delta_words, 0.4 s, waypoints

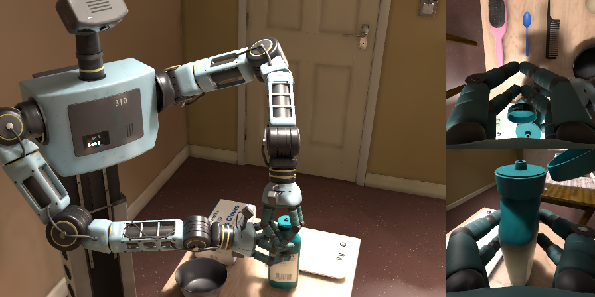R 147 785 990, 97 21 8, 9 0 -100, 40, tips 19 -26 130, 19 30 131, -19 29 131, -19 -28 131. L 127 702 901, 0 94 -35, -93 13 35, 0, tips 19 5 131, 19 -8 130, -19 -7 130, -19 7 130. Camera 1795, 0 46 89, 100 1 0

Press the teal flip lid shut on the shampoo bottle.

R up 1 away 1 close 15t500512497i500479494m500480494r500520495 L right 5 up 33 away 33 tipaway 0t500497499i500504499m500504499r500496499
